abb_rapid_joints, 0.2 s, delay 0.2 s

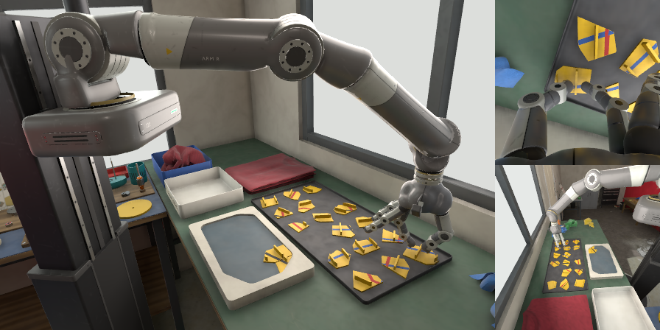R joints -7 89 17 43 -38 59 -142, 748 169 45, 0 0 -100, -85 53 0, 13, tips 0 -20 176, 30 121 160, 0 17 179, -30 124 157. Torso joints 991. Base. Camera 470 -570 560, -20 91 -36, 98 18 -8
MoveAbsJ [-7.3,88.8,16.7,43.3,-37.7,58.7,-141.5], vmax, fine, tool0;
g_MoveTo 13.4;
Set_thumb [0.0,-20.0,175.8];
Set_index [30.3,121.5,159.9];
Set_middle [0.0,16.7,178.6];
Set_ring [-30.3,124.2,156.8];
Set_torso [991.1];
Set_base [0.0,0.0,0.0];

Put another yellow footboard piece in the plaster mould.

MoveAbsJ [-7.7,91.1,16.7,40.9,-37.7,58.5,-141.8], vmax, fine, tool0;
g_MoveTo 0.0;
Set_thumb [0.0,-12.4,175.8];
Set_index [30.3,124.4,157.1];
Set_middle [0.0,8.3,178.2];
Set_ring [-30.3,123.9,157.1];
Set_base [0.1,0.0,0.0];
